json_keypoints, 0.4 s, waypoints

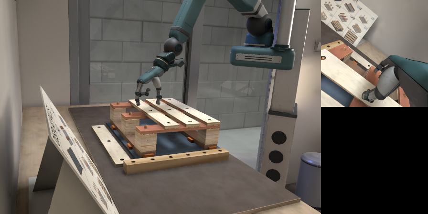R 373 495 163, -9 6 -99, 68 73 -2, 44, tips 15 7 125, 15 87 125, 7 44 74. Base. Camera -112 1488 414, 39 -89 -24, -91 -41 5
{"arm": {"points": [384.5, 487.6, 282.5, 351.6, 471.8, 163.9, 395.1, 518.5, 162.7], "thumb": [14.7, 6.5, 124.5], "index": [15.1, 87.0, 125.4], "middle": [6.6, 43.7, 74.0]}, "base": [0.0, 0.0, 0.000]}

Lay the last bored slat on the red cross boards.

{"arm": {"points": [468.0, 597.2, 267.8, 437.0, 581.6, 148.5, 480.2, 629.0, 148.3], "thumb": [14.7, 6.7, 124.6], "index": [15.1, 87.3, 125.3], "middle": [6.7, 43.7, 74.2]}}
